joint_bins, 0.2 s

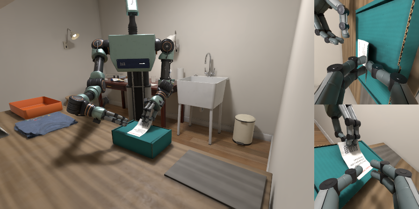R joints 38 -4 53 66 -84 -29, 622 20 926, 6 93 -36, 86 13 49, 14, tips 0 -16 145, 12 15 147, -12 15 147. L joints -1 -5 114 25 -66 -35, 560 117 909, 69 -44 -58, -48 31 -82, 0, tips 0 6 145, 12 -7 146, -12 -6 146. Torso joints 723. Base. Camera 1339 192 1230, -96 -2 -29, -2 100 -2

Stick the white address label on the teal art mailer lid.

143 122 97 126 138 112 29 128 128 128 128 128 128 128 128 128 138 120 125 106 103 135 0 128 128 128 128 128 128 128 128 128 128 128 128 128
